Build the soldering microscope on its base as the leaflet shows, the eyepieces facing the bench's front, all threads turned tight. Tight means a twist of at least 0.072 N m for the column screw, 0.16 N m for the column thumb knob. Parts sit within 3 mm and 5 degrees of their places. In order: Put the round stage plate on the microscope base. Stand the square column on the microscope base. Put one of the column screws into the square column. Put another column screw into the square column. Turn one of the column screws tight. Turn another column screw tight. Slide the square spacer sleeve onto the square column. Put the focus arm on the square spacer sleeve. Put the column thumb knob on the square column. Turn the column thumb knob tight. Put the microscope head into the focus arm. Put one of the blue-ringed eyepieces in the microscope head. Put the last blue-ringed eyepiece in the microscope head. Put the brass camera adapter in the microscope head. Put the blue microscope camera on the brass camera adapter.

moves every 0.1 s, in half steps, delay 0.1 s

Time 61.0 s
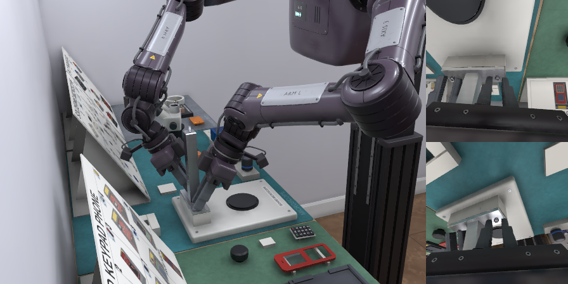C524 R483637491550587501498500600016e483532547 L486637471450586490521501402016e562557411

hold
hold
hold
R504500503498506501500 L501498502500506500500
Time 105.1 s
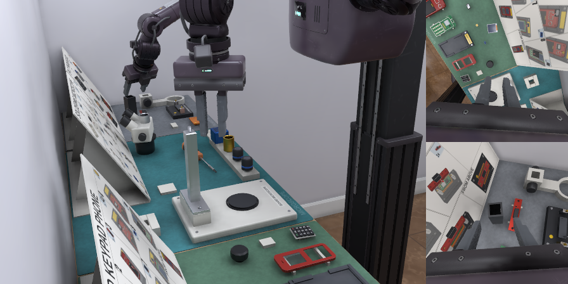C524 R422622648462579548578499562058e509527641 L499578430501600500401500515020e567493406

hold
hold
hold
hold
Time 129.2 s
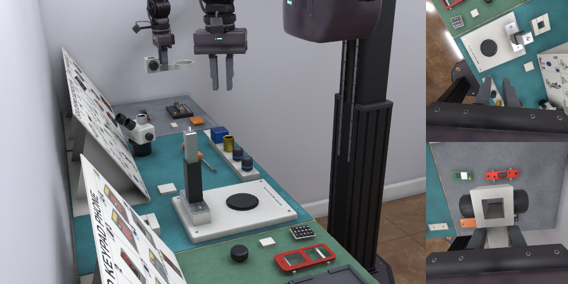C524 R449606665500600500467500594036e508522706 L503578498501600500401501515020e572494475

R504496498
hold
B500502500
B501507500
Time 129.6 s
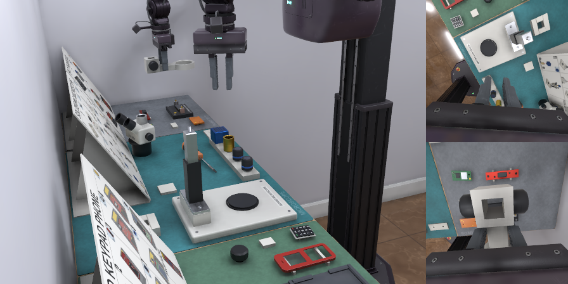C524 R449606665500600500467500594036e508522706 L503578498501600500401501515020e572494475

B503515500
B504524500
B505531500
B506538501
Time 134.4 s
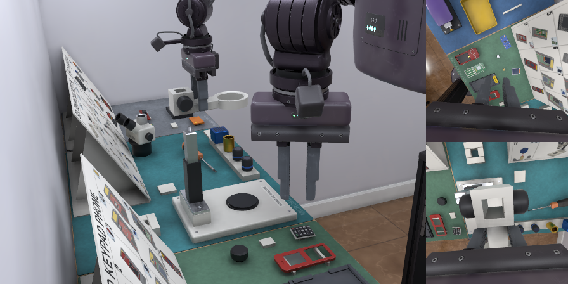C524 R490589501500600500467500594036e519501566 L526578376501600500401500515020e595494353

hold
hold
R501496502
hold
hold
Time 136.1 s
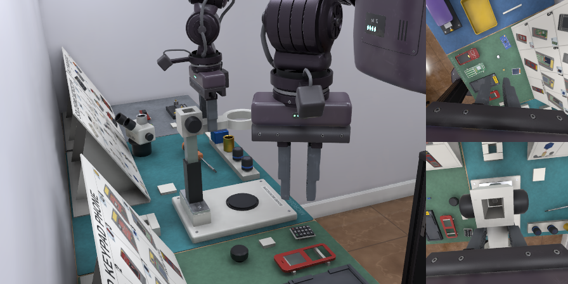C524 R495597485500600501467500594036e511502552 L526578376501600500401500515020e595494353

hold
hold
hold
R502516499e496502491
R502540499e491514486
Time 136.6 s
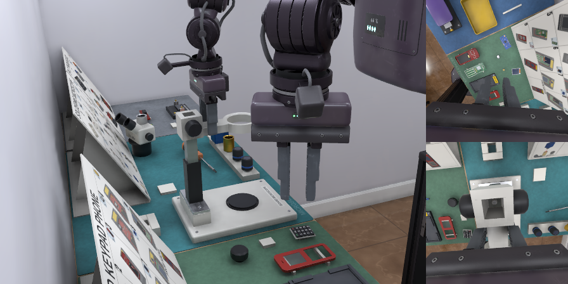C524 R495598485500600501467500594036e511503552 L526578376501600500401500515020e595494353

R503554501e488524484
R502558499
R502546499
R504528500
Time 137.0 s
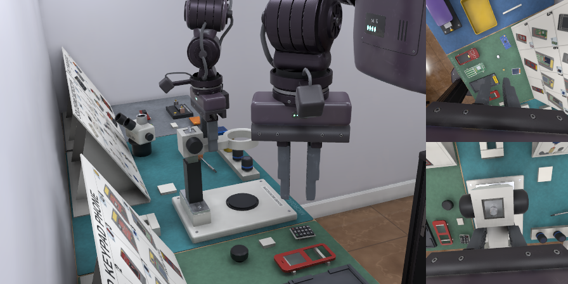C524 R495609485501600501467500594036e509507549 L526578376500600500401500515020e595493353

R504510500
hold
hold
hold
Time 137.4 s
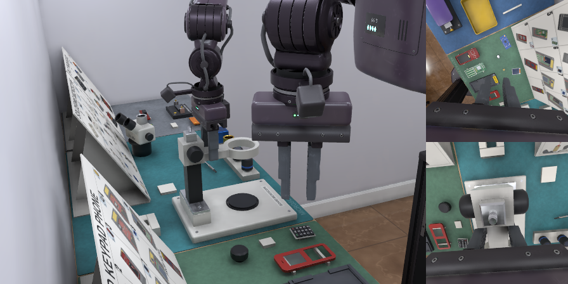C524 R495613485500600500467500594036e508509549 L526578376500600500401500515020e595494353

R503504501502500499514
hold
hold
hold
hold
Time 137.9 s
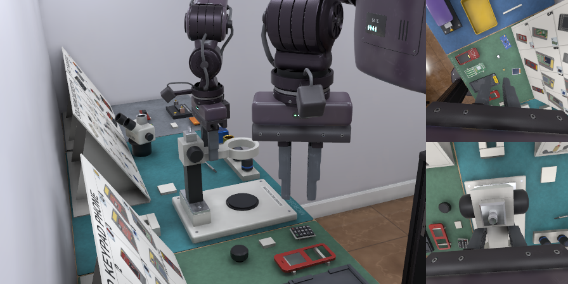C524 R495613485499600500467500594036e508509549 L526578376500600500401500515020e595494353

hold
hold
hold
hold
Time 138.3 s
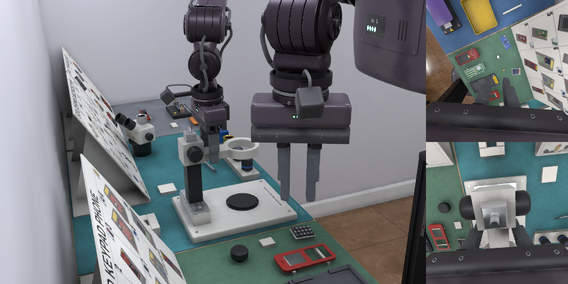C524 R495614485500600501467499594050e508509548 L526578376501600501401501515020e595494353

hold
R502498504
hold
hold
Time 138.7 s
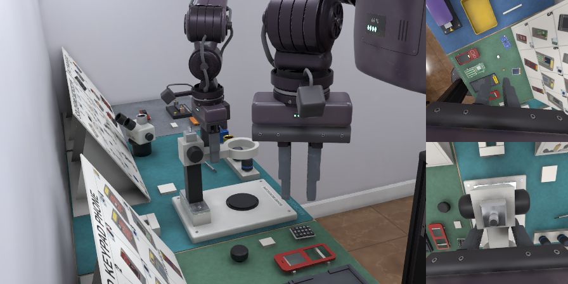C524 R495613485500600501467499594050e508509549 L526578376500600500401500515020e595494353

hold
R503474501
R502446499500500500504
R505428496500498500500
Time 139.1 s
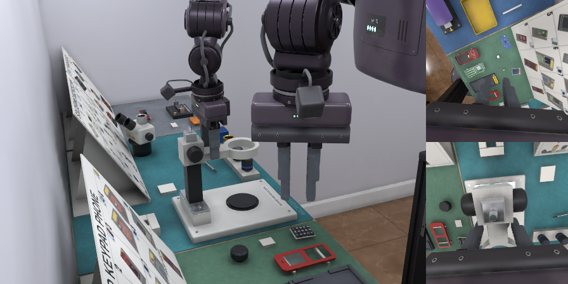C524 R495610485500600501467499594050e508508549 L526578376501600501401500515020e595494353

R510424484500496500500
R517436456500490500500e498464463
R526456425500484500500e490468432
R530488410500478500500
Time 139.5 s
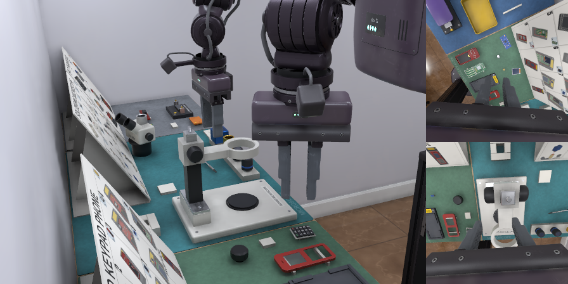C524 R498595478500600500462500592054e510501548 L526578376500600500401500515020e595493353

R531520412500474500500
R528552425500476500500
R523576441500478500500
R518588454500478500500
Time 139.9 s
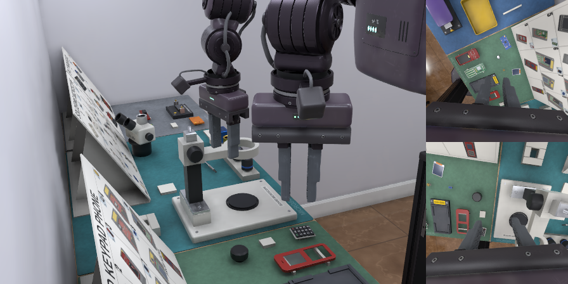C524 R504602459500600501446499584054e506501529 L526578375501600501401500515020e595494353

R517594461498478501500
R515596462498478501500e498552435
R515594462498480501500e503550437
R513594463498480501500
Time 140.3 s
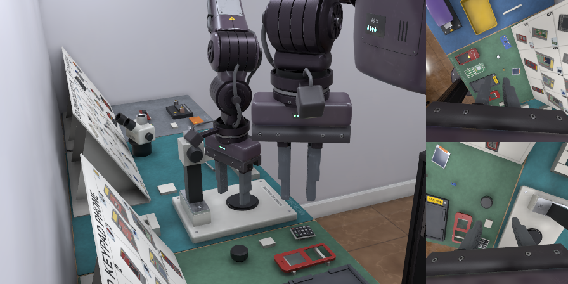C524 R507623449500600501432499573054e504513513 L526578376500600500401500515020e595494353

R513590467498482501500
R508572480498488501500
R505552496
R501528502
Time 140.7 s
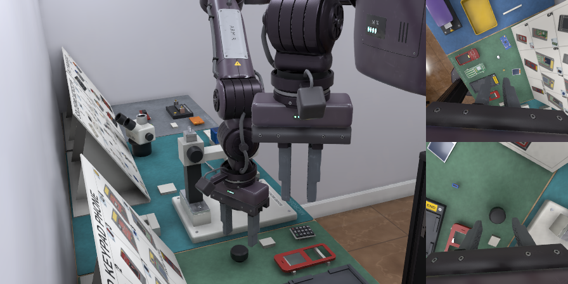C524 R510641443500600501424499565054e507525502 L526578375500600501401500515020e595494353

hold
hold
hold
hold
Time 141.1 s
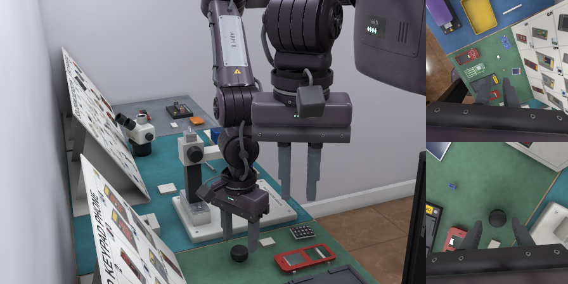C524 R509644443500600500424500565054e507527501 L526578376500600501401500515020e595494353

hold
R501514502 Le491492500
R499532503
R499536503
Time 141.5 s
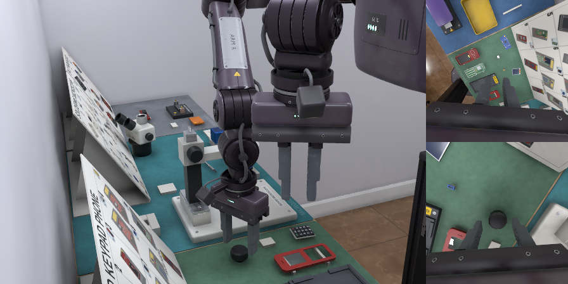C524 R509646443500600500424499565054e507528500 L526577376500600501401500515020e595493353

R499530503497498499500
R499516503
R502504504500500500500
hold
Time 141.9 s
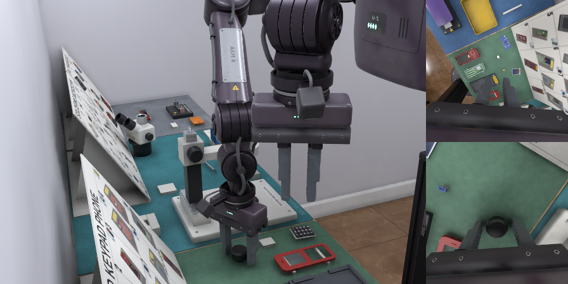C524 R509652443500600500424500565054e508532499 L526578376501600501401500515020e595493353

R503498501500500500460
R501498502500500500460
R501498502500500500460
R501498502498500501460
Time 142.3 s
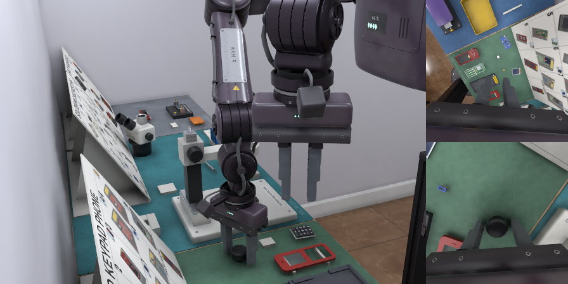C524 R509651443500600500424500565043e508532499 L526578376500600501401500515020e595493353

R501498502498500501464
R502498504500500500500
hold
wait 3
R501476502
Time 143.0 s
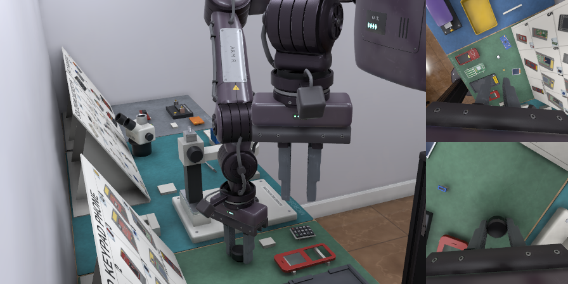C524 R509651443500600500424500565034e508532499 L526578376500600501401500515020e595493353

R500450504500496500500
R493430514500482500500
R488420526500466500500
R481412534500452500500
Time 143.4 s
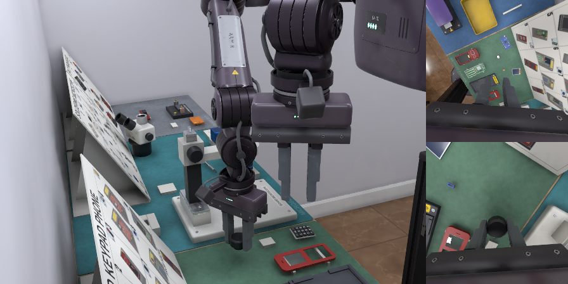C524 R508642444500600500420500560034e506525502 L526578376500600501401500515020e595493353

R479412539502446499500
R479410539502444499500
R479410539500442500500
R478412542500442500500e507442552
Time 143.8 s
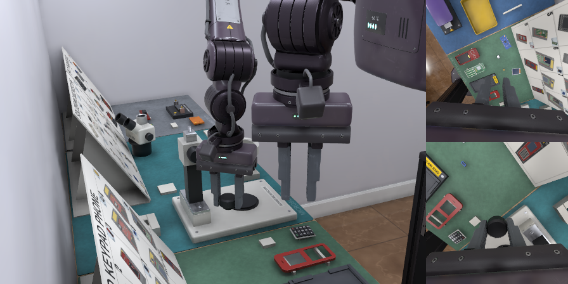C524 R503622451500600500403500524034e505507511 L526578376501600501401500515020e595493353

R475414545502442499500
R472418549502442499500
R469422552502440499500e516460557
R466428558502440499500e515474564
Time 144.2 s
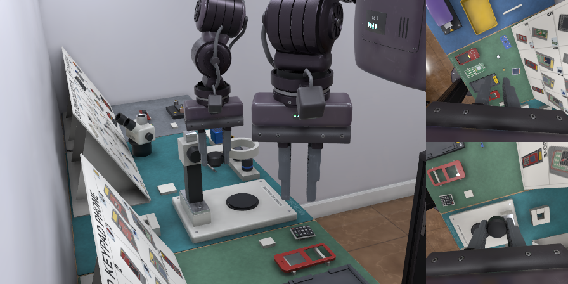C524 R497603461500600500402500479034e508493524 L526578376501600501401500515020e595493353

R462436565499442498500e515484564
R458446571500442500500e513494565
R458458571500446500500e511502555
R472488549502462499500e505506529
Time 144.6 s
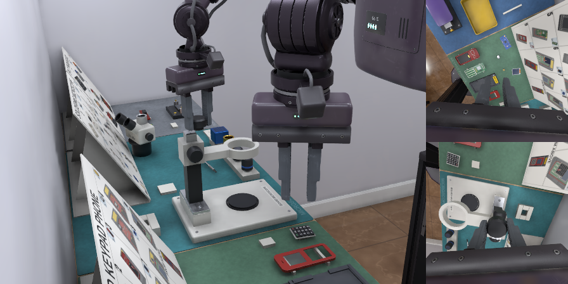C524 R489589474500600499422500438034e512489540 L526578376500600501401500515020e595493353

R487516524503480501500
R495518509501492502500
hold
hold
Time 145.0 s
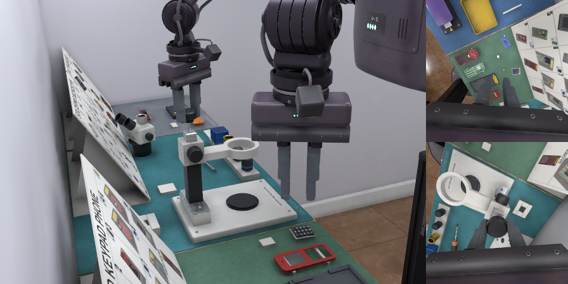C524 R484589481500600500435500424034e513490544 L526578376501600500401500515020e595493353

hold
hold
hold
hold
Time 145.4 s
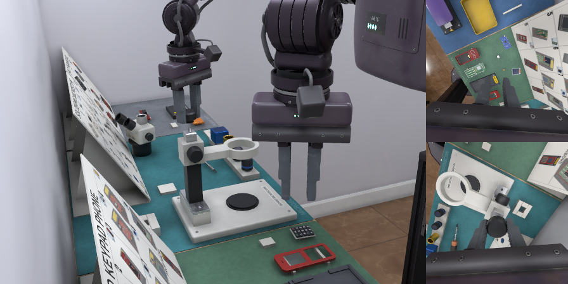C524 R484589481500600500435500424034e513490545 L526578376500600500401500515020e595493353

hold
R502500499
hold
hold
hold
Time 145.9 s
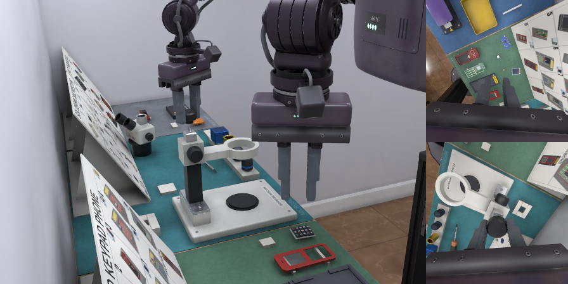C524 R484589481500600500435500424034e513491544 L526578376501600501401500515020e595493353

R504506503
R504510503
R504508503
hold
R503504501
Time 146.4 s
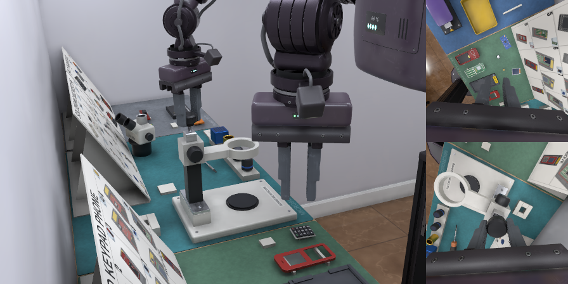C524 R484591481500600500435500424034e512491544 L526578376501600501401500515020e595493353

R503508501
R503510501
R501510502
R501506502
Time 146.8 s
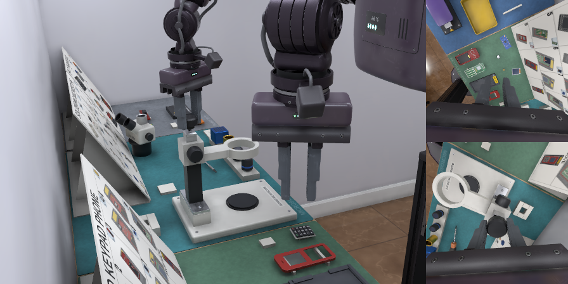C524 R485593481500600500435500424034e512492544 L526578376500600501401500515020e595493353

hold
hold
R503500501500544500500
R503500501500590500500
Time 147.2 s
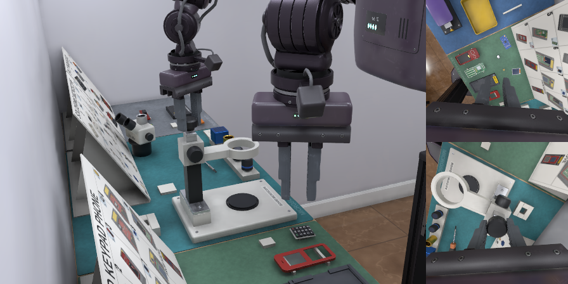C524 R485594481500600500431500427034e511493544 L526578376500600501401500515020e595493353

R503500501500604500500
R503500501500604500500e492520502
R503500501500604500500
R503500501500604500500
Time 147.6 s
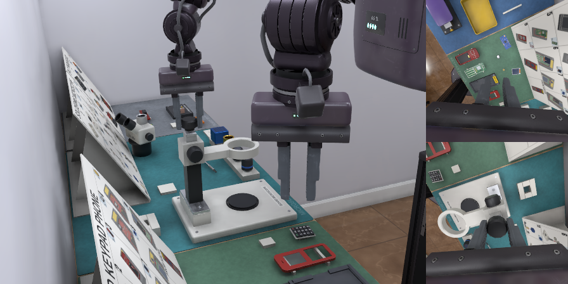C524 R484594481500600500400500498034e510497546 L526578376500600500401500515020e595493353

R503500501500604500500e496514500
R503500501500604500500
R503500501500604500500
R503500501500604500500e497502495
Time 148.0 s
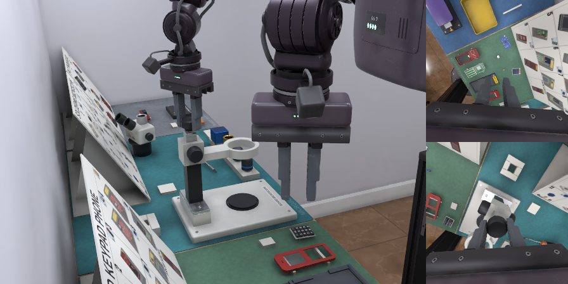C524 R484594481500600500436500577034e509502547 L526578376501600500401500515020e595493353

R503500501500606500500
R503500501500604500500e496506497
R503500501500604500500e499496494
R503500501500604500500e499496494
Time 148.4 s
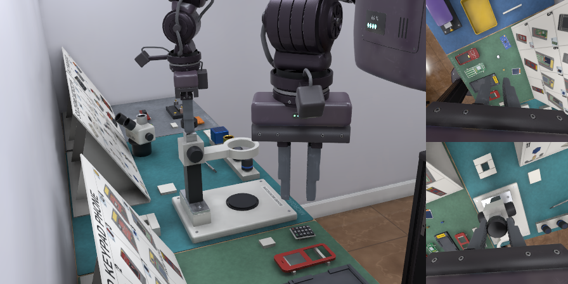C524 R484594481500600500502500600034e509502547 L526578376500600501401500515020e595493353

R503500501500604500500e497504495
R503500501500604500500e498498492
R503500501500604500500
R503500501500604500500e496508497
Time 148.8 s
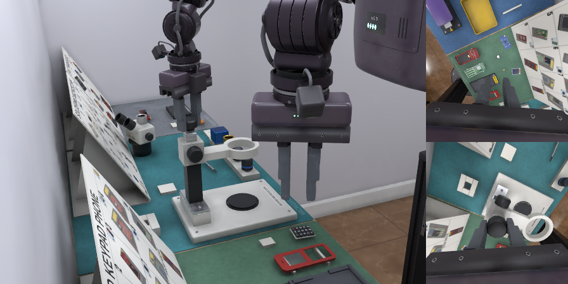C524 R484594481500600500573500568034e509501547 L526578376501600500401500515020e595493353

R503500501500604500500e499494494
R503500501500606500500
R503500501500606500500e497506493
R502500499500604500500e498496492
